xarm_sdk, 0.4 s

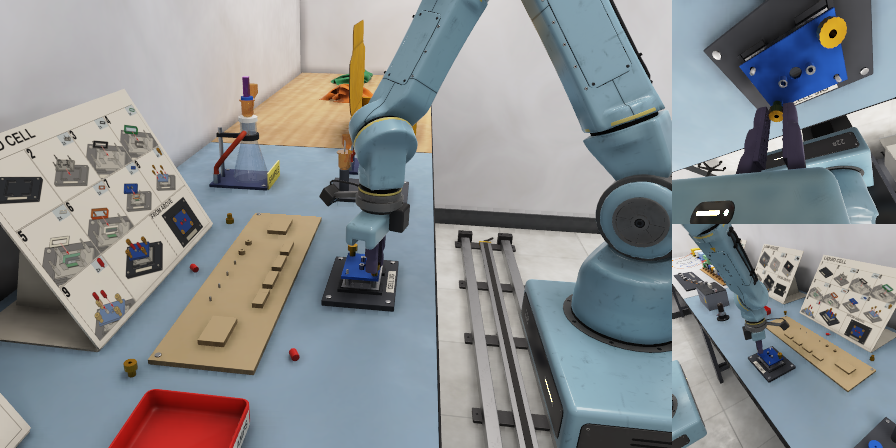R 428 -14 60, 1 -1 -100, -28 -96 1, 15. Base. Camera 381 765 459, 13 -91 -40, -99 -14 1
arm.set_servo_cartesian([427.8, -14.1, 60.5, 179.6, -0.5, -16.2])
arm.set_gripper_position(176)
base.move(0.0, 0.0, 0.0)

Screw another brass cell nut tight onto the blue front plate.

arm.set_servo_cartesian([423.5, -9.6, 59.4, 179.7, -0.5, -60.3])
arm.set_gripper_position(59)
base.move(0.0, -0.1, 0.0)
